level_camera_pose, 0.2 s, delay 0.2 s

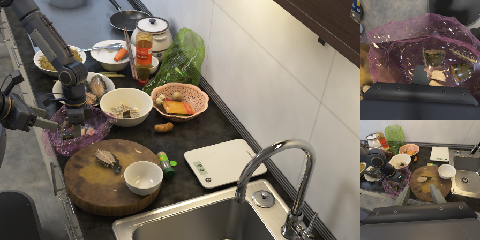R -296 820 1021, 62 62 49, 62 -1 -78, 54. L -262 1063 1225, 4 97 -23, -18 23 96, 0. Camera 1079, 4 62 79, 100 -6 0
R426705505562562549562499422054 L434766556504597477482523596000

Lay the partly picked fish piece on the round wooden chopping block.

L433766559
